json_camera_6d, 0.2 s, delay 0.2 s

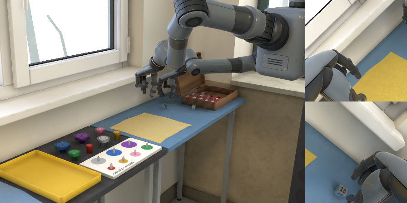R 67 -34 1925, -3 95 30, -85 -19 49, 32, tips 17 23 124, 26 71 125, 6 71 125, -13 40 66. L -23 -39 1643, -4 95 31, 74 24 -63, 19, tips 16 -22 124, 26 -71 125, 6 -44 75, -13 -40 67. Base. Camera 618, 3 -95 -30
{"right": {"position": [0.067, -0.034, 1.925], "rotation": [-0.527, 0.242, -0.815, -0.849, -0.186, 0.494], "gripper": 0.032, "thumb": [0.017, 0.023, 0.124], "index": [0.026, 0.071, 0.125], "middle": [0.006, 0.071, 0.125], "ring": [-0.013, 0.040, 0.066]}, "left": {"position": [-0.023, -0.039, 1.643], "rotation": [0.672, -0.199, 0.714, 0.740, 0.236, -0.630], "gripper": 0.019, "thumb": [0.016, -0.022, 0.124], "index": [0.026, -0.071, 0.125], "middle": [0.006, -0.044, 0.075], "ring": [-0.013, -0.040, 0.067]}, "base": [0.000, 0.000, 0.000]}

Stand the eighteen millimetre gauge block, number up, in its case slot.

{"right": {"position": [0.058, 0.000, 1.932], "rotation": [-0.527, 0.235, -0.817, -0.848, -0.203, 0.489], "gripper": 0.027, "thumb": [0.017, 0.026, 0.124], "index": [0.026, 0.068, 0.125], "middle": [0.006, 0.068, 0.125], "ring": [-0.013, 0.040, 0.066]}, "left": {"position": [-0.023, -0.039, 1.643], "rotation": [0.672, -0.199, 0.714, 0.740, 0.236, -0.630], "gripper": 0.018, "thumb": [0.016, -0.022, 0.124], "index": [0.026, -0.071, 0.125], "middle": [0.006, -0.044, 0.074], "ring": [-0.013, -0.040, 0.067]}, "base": [0.000, 0.000, 0.000]}
